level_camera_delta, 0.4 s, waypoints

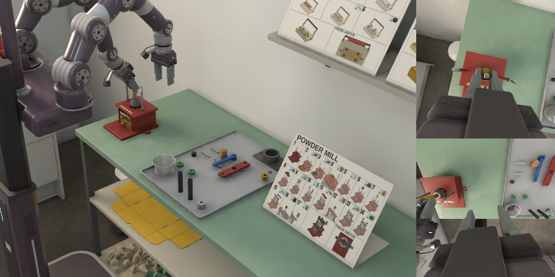R -170 1133 2302, 0 100 1, 77 0 -64, 53. L -315 1243 2453, 38 85 36, 66 2 -75, 21. Base. Camera 2276, 0 52 85, 100 0 0

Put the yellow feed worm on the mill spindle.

R500500500 L500506500500500498479 B500500500
